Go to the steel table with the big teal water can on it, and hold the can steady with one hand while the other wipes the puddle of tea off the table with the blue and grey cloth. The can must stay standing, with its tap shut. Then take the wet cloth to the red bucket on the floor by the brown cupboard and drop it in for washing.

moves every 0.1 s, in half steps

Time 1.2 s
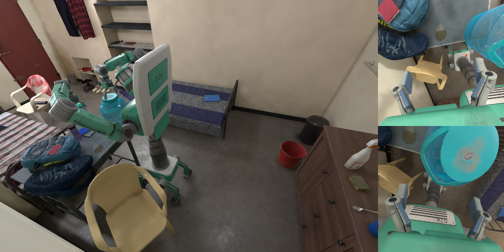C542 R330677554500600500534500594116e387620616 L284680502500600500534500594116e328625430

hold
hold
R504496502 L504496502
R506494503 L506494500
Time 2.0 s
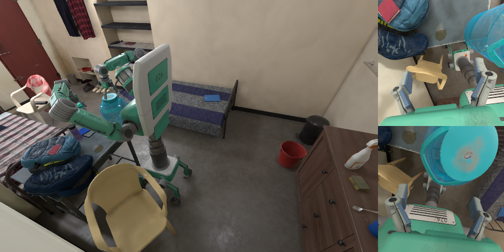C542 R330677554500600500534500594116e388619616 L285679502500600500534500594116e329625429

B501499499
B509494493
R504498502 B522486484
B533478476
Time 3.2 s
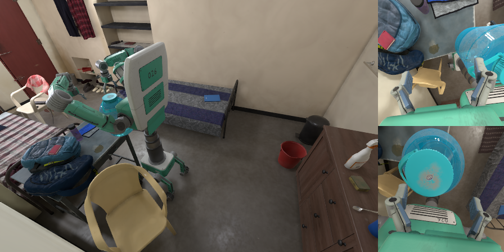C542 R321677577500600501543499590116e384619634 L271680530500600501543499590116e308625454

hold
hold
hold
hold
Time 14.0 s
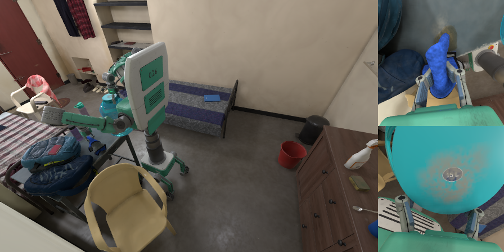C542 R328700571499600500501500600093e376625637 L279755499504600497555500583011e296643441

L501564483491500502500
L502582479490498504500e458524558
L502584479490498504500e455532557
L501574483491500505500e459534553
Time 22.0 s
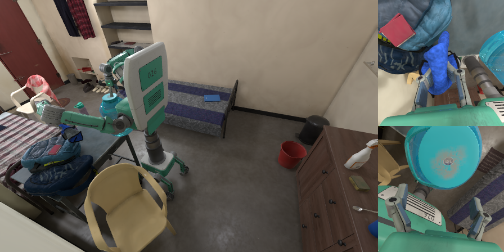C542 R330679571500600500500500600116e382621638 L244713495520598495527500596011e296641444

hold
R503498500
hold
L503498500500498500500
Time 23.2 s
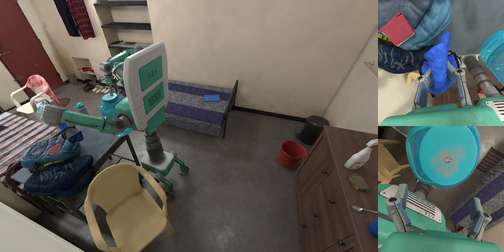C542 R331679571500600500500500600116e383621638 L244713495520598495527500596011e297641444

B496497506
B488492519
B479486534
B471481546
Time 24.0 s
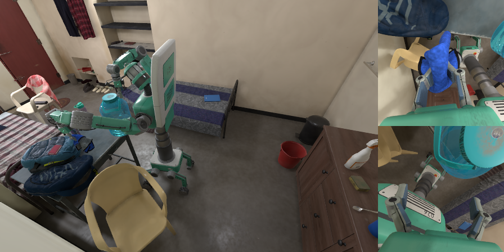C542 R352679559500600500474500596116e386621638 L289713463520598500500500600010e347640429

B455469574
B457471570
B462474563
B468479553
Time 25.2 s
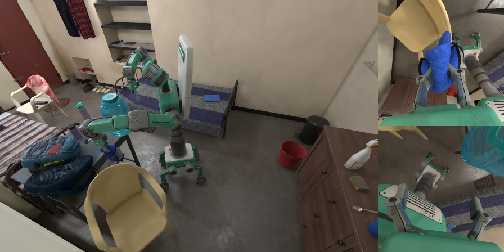C542 R385679546500600500442500582116e389621631 L358713434520598507466500594010e427641423

B463509552
B458510560
B453512566
B448513571
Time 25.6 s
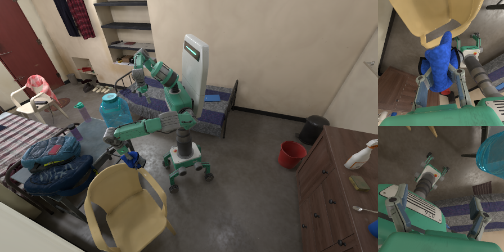C542 R408679532500600500428500570116e396621618 L402713417518598511450500586010e469641419

B445513576
B443513580
B442513581
B442513581
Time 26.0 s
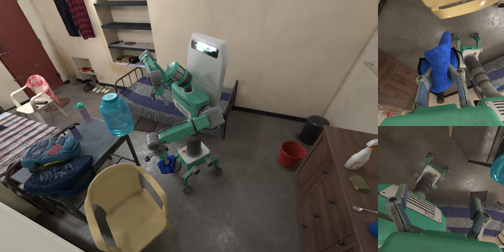C542 R441679520500600500414500551116e408621602 L462713407514598515431499572010e526641425

B443513580
B445513578
B448513574
B452512568
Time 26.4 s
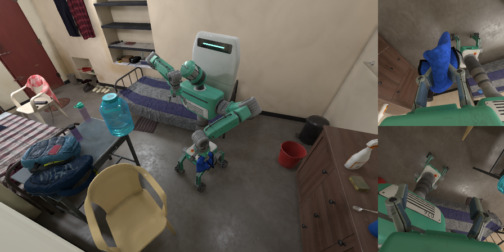C542 R473679517500600500405500530116e423621589 L520713412511598517416500554010e578641444

B456511562
B461510554
B467509546
B474507537
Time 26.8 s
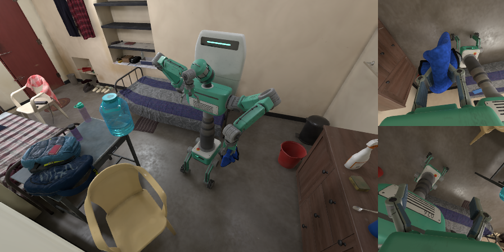C542 R496679520500600500401500515116e436621583 L558713423508598519409500541010e613641465

B482505527
B489503516
B495502507
B497505508
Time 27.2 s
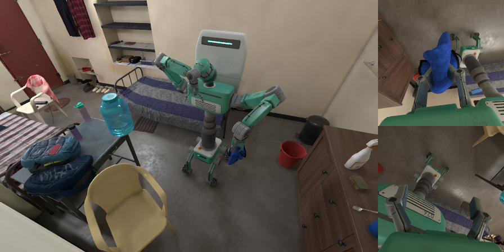C542 R501679521500600500401500511116e440621581 L568713426507598519407500537010e623641473

B495511517
B491519529
B486528541
B482535551
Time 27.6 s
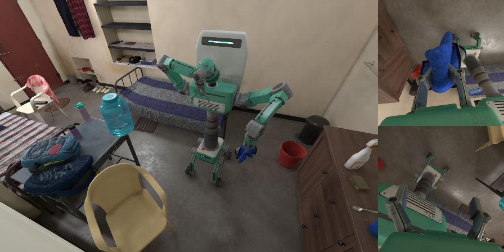C542 R516679517501600500400501501116e450621571 L592712430506598519404501528010e641641480

B478539560
B476543567
B473546573
B472547577
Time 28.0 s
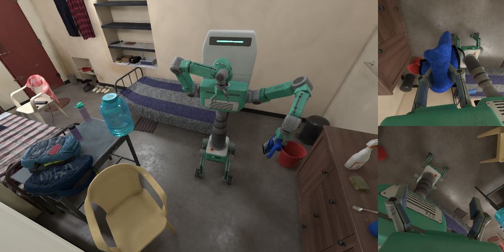C542 R554679513500600500402500481116e475621554 L645713443501598521400500507010e680641501

B470548580
B471549579
B472548576
B474546573
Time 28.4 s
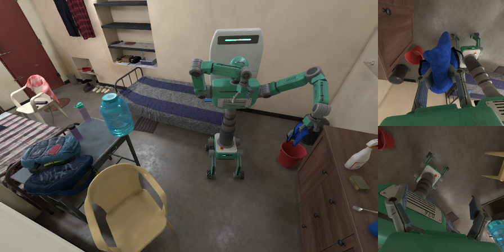C542 R594679519499600500409499459116e507621540 L699713472496598520401499484010e719641536

B476542567
B478538559
B482532550
B486525540
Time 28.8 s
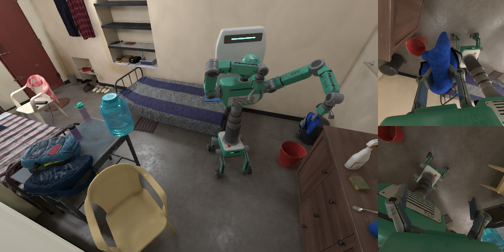C542 R622679529499600500417499444116e533621535 L733713500493598519405499468010e743640569

L492494500501498499500 B490518529
B495510517
B499506509
B502511514
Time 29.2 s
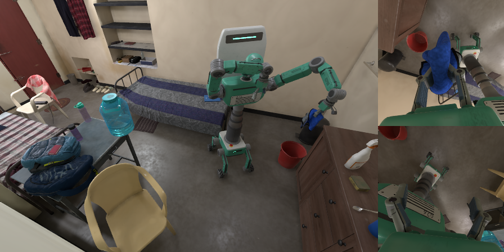C542 R628679532500600500420500440116e541621534 L741712509492598519407500463010e749640580

B505524528
B508539544
L524508508 B509551557
B509558565
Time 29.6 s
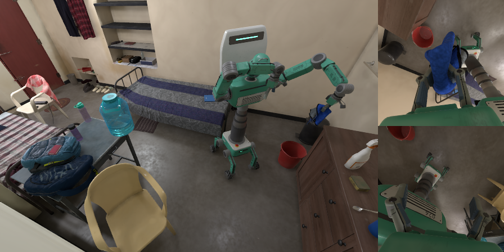C542 R654679535501600500429501429116e567621527 L769712528490598518413501450010e766641598

B509558567
B508553564
B507543555
B506531542
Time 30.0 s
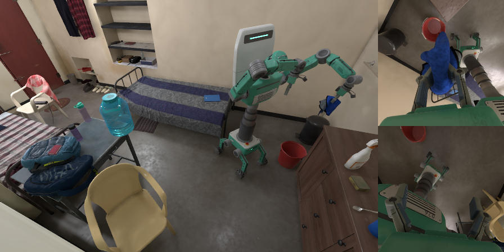C542 R692679547499600499443499418116e605621521 L806714560486598515423499436010e788641629

B503517525
hold
hold
hold
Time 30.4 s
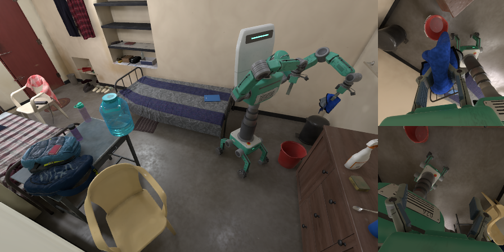C542 R692679547500600500445500416116e610621519 L806712564487598516425500434010e790640635

hold
hold
hold
hold
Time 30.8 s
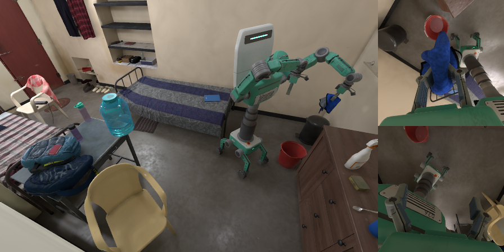C542 R694679548500600500445500416116e613621520 L808713564486598516425500434010e791641636

hold
hold
hold
R494498500 L494496500 B500500500
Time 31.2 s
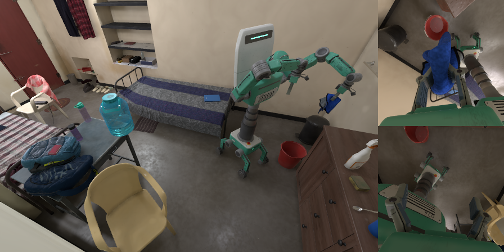C542 R694679548500600500445500416116e613621520 L808713564486598516425500434010e791641636

hold
L500496503
hold
L494514508499498499500
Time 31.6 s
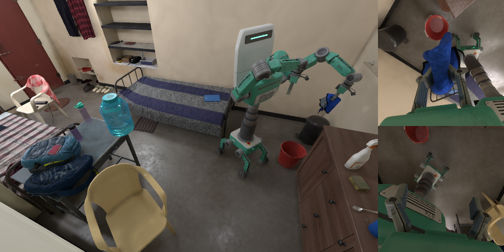C542 R694679548500600500445500416116e613621521 L808713565486598515425500434010e791641636

L486554523496498496500
L483588537495496494500
L480598543495496494500e523530534
L480598540495498494500
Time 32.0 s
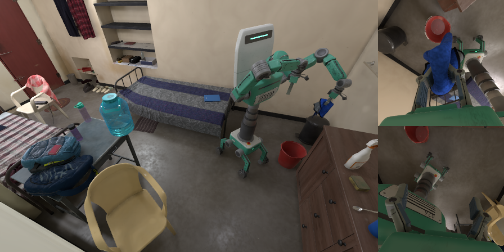C542 R694679548500600500445500416116e613621521 L805732572490599512426500433010e794644642

L481598539493498493500
L483596535492496494500e519530512
L483598532492496494500e521534505
L485600528495496494500e520534490
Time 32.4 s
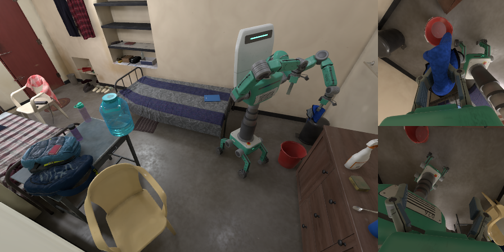C542 R694679548500600500445500416116e613621521 L802754579494600507427500432010e798650645

L488602522495498494500e518532478
L491602519493498493500e517534465
L491602517493498493500e517536460
L492602512493496493500e518544451
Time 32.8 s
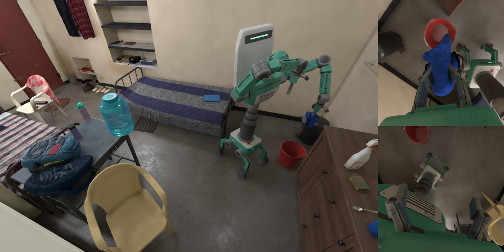C542 R694679548500600500445500416116e613621521 L800777583499600503427501431010e802657638

L495604510493496493500
L497606508492498494500
L495604507492498494500e513564440
L495604510493496493500e515580454
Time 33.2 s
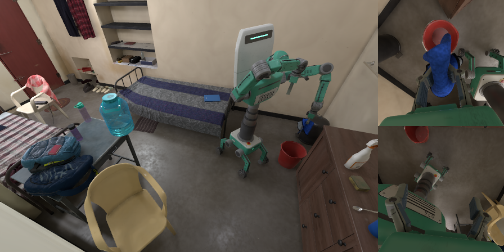C542 R694679548500600500445500416116e613621521 L799801585503600498428500430010e805669625

L497604508493496493500e518594475
L497604506493498493500
L500602506492496491500
L501600504492496491500
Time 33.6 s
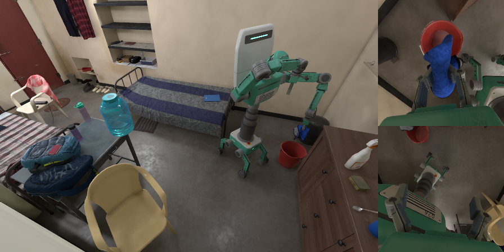C542 R694679548500600500445500416116e613621521 L799824586507600494429501429010e808690621

L504600502492496494500
L507598499493498493500
L509596498493498493500
L507596496492496491500
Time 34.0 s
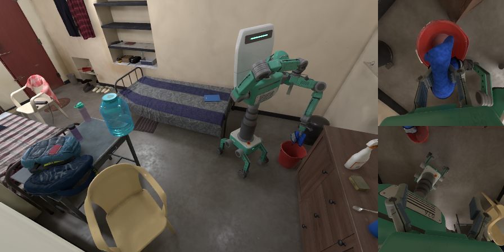C542 R694679548500600500445500416116e613621521 L800847586511599490430500429010e807712621

L509596495492496491500
L510596493493496493500
L512594492493498493500
L512594492493498493500
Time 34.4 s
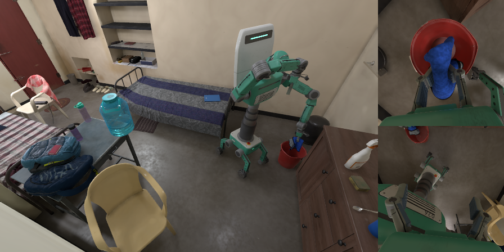C542 R694679548500600500445500416116e613621521 L801869585515598485430500428010e800733620

L512594492493496493500
L510574493493498493540
L507536496496498496540
L506504497497498497540
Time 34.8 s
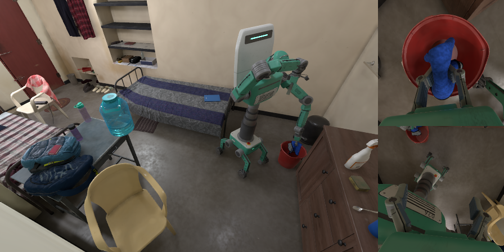C542 R694679548500600500445500416116e613621521 L803882584518597482431500428010e791749620

L503492497499498499540
L501494501500500497540
L500496500500500497532
hold
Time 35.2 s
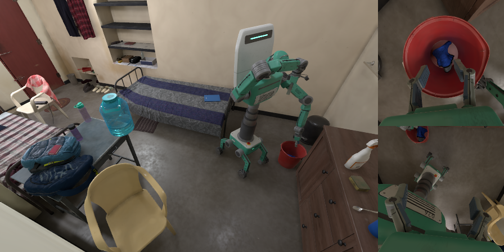C542 R694679548500600500445500416116e613621521 L803882584519597482431500428063e791749620

hold
hold
hold
L494478503501500501513e510480493
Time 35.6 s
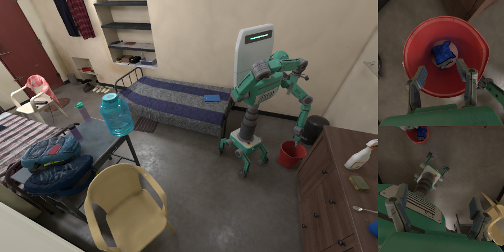C542 R694679548500600500445500416116e613621521 L803882584519597482431500428068e791749620

L483442511504500504500e535446500
L474416519505500506513e549422512
L469406523505500506500e549418518
L469406523507500507514
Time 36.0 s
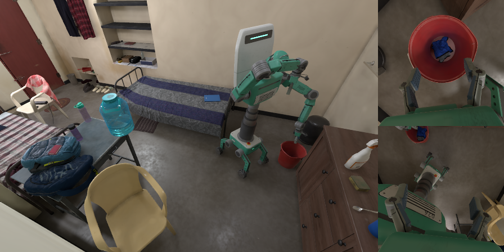C542 R694679548500600500445500416116e613621521 L797865587515598485431500428093e800735623

L469408523507500507500
L469408523507500507514
L468408524507500507500
L474422519505500506500
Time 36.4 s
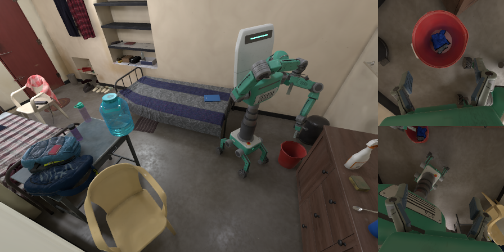C542 R694679548500600500445500416116e613621521 L791846592510599489431499428116e807718629

L484458509
hold
L499498501
hold
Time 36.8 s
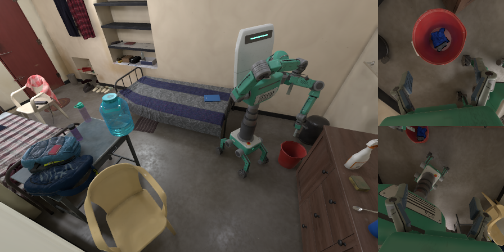C542 R694679548500600500445500416116e613621521 L790843593510599490431500428116e808714630

hold
hold
L500496500
hold
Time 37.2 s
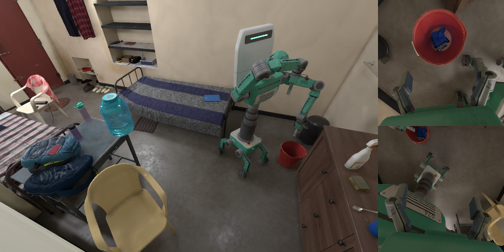C542 R694679548500600500445500416116e613621521 L791843593509599491431500428116e808714630

hold
L499496501
hold
hold
